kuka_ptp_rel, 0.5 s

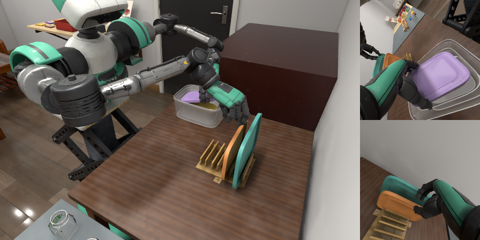R joints 108 19 -92 93 52 -78 83, 602 33 1014, 19 6 -98, 98 -7 19, 22, tips 15 28 125, 24 65 125, 6 65 125, -10 40 66, -21 39 60. L joints 65 94 -60 118 123 -63 -77, 399 301 920, 17 -1 -99, -3 100 -1, 96, tips 15 13 122, 21 -109 123, 4 -108 124, -12 -104 121, -28 -102 103. Torso joints 218. Base. Camera 740 -557 1427, -40 71 -58, 87 49 0

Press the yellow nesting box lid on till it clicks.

R: PTP_REL {A1 -0.06, A2 -0.71, A3 -1.64, A4 -0.30, A5 -3.38, A6 1.06, A7 -1.00}
R: GRIP(21.9)
L: GRIP(91.7)
